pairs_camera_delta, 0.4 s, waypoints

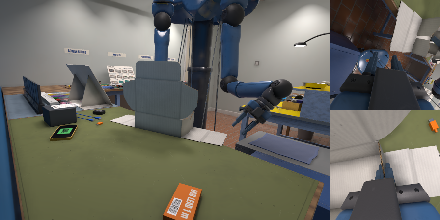R -111 44 845, -30 90 -31, -89 -14 43, 7. L 318 77 755, -64 73 25, -70 -69 20, 40. Base. Camera 272, 4 -97 -23

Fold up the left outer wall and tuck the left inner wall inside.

R: position x=-1 y=+3 z=+0 rotation rx=-0.1 ry=-0.1 rz=+0.3 grip=-7 | L: position x=-13 y=+52 z=+3 rotation rx=+0.0 ry=+0.5 rz=+0.1 | base forward=+0 left=+0 turn_left=+0.0
